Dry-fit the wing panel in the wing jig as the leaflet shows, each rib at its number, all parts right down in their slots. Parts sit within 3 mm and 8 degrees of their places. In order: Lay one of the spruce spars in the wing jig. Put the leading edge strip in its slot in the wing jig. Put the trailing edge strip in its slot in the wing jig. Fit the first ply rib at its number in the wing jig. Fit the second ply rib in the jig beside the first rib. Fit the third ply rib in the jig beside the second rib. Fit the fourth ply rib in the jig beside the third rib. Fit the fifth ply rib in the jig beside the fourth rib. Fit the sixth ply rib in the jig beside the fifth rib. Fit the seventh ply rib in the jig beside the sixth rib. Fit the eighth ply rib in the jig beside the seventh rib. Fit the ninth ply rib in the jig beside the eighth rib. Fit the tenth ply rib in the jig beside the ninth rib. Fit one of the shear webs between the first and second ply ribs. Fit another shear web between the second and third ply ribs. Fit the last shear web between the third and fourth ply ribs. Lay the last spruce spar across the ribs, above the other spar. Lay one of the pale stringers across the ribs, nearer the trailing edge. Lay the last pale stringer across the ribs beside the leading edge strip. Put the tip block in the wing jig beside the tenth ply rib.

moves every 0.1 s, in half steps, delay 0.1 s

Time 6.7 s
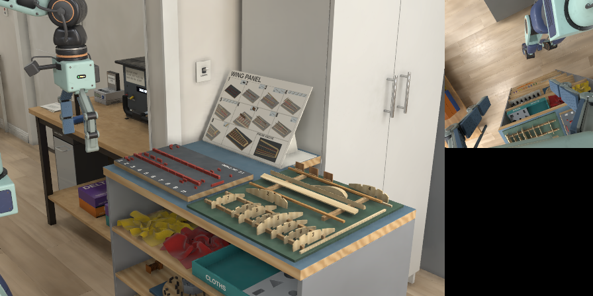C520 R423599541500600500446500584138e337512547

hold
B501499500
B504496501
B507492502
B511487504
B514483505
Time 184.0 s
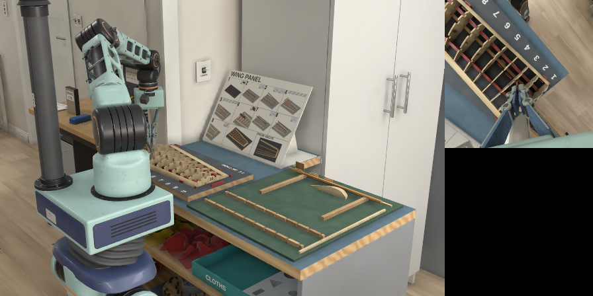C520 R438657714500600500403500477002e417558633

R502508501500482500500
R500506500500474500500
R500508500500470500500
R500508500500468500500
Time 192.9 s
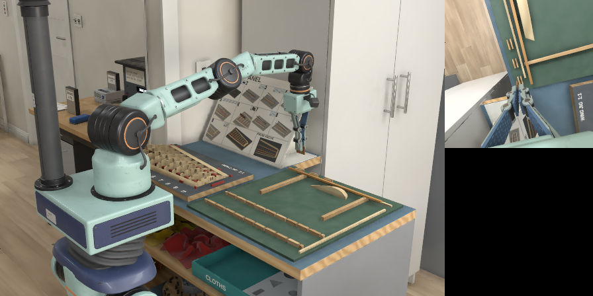C520 R563650692505600507424508435002e497580625

R449474497500504500500e427416526
R424480494500506500500
R406486495497510501500
R397492495497512503500
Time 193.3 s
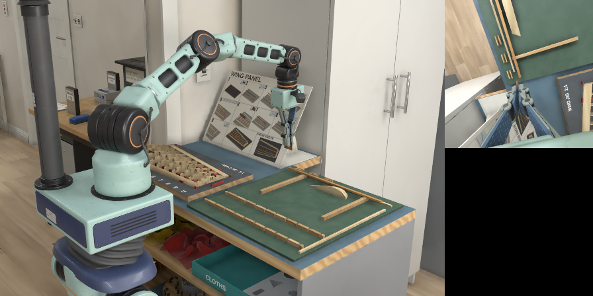C520 R545646691505600507421508440002e479561630

R400496499497512503500
R396498501497512503500
R396500506497512503500
R399500509498512504500e429474501
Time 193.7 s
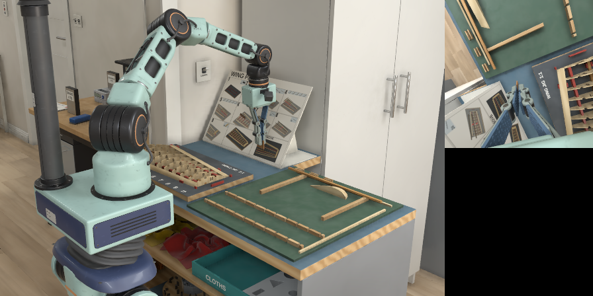C520 R525646691504600505416506446002e461549630

R400500512498512504500e429482501
R397500515498514504500
R398500517498514504500
R401500521498514504500
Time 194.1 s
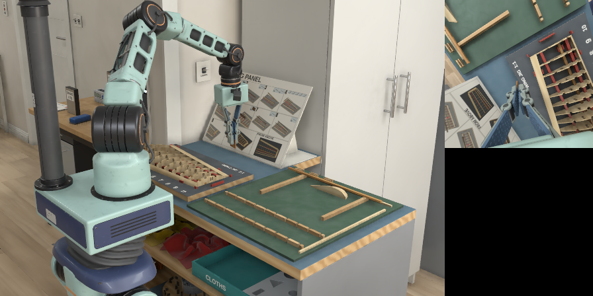C520 R502646694503600505411504455002e446545630

R400500523497514503500
R402500524497514501500
R401500525499512502500e444502499
R401500525498512504500e445508499
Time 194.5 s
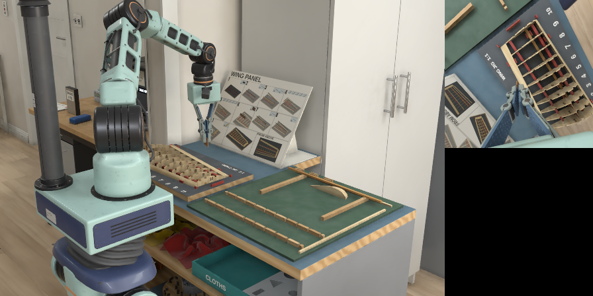C520 R480646699502600503406503465002e434545629

R401502525498512504500
R401502525499512502500
R400504523499510502500
R404510518499510502500
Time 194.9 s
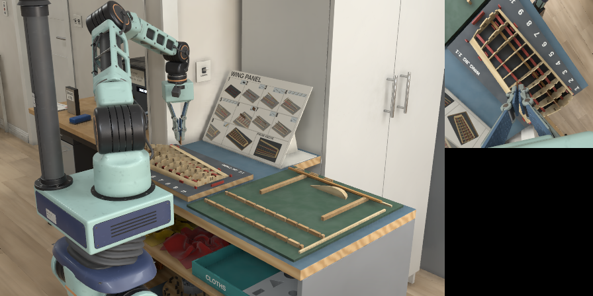C520 R455647705501600501403501474002e423547629

R418522516501508503500
R438532511501506503500e468522503
R467532505
R490524502
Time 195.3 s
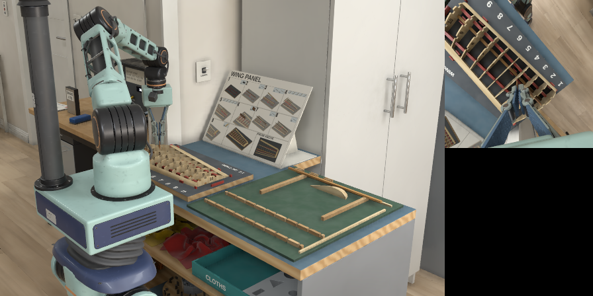C520 R444653707500600502402500478002e416551629

R500514500
hold
R500500500
hold
hold
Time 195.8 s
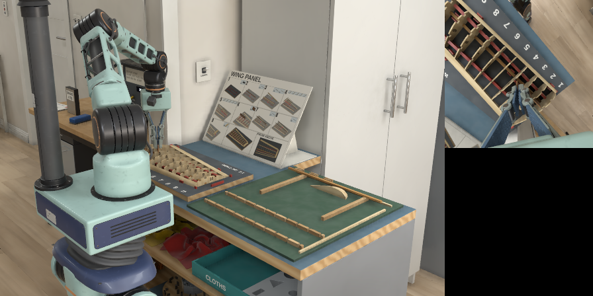C520 R444654707499600502402500478002e417551629

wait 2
R501510498498500499500
R501518498
R500518500500492500500
R500510500500484500500
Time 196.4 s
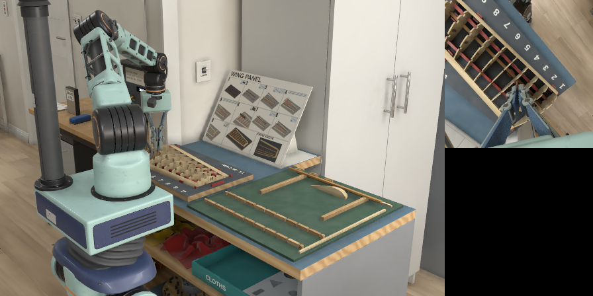C520 R444657707499600501403500475002e417553630

R502508501500476500500
R500508500500470500500
R500508500500466500500
R500506500500466500500
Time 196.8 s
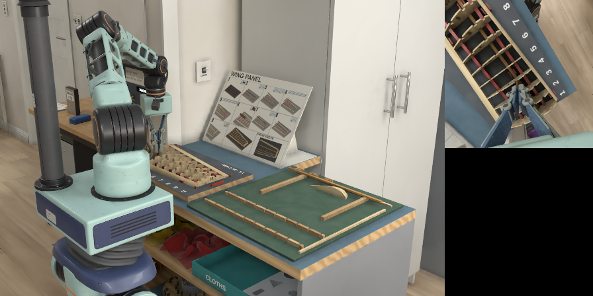C520 R444659707499600501409500458002e419552631

R500508500502468501500
R500506500502472501500
R501506498500478500500e499502502
R500508500500484500500
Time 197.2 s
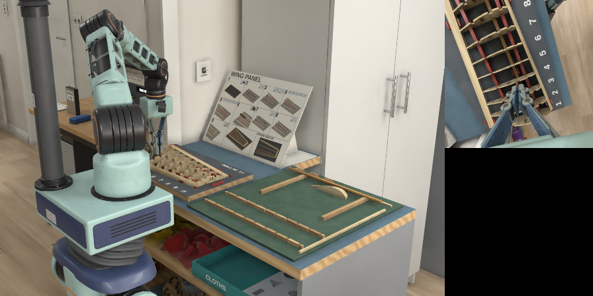C520 R444660707499600502421500439002e420552631

R499514502500490500500
R502516501
R500514500
R500512500
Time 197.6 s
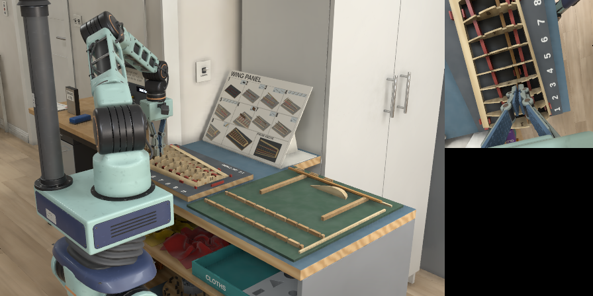C520 R444663707499600501425500434002e420553632

hold
hold
hold
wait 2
R500500500500500500514
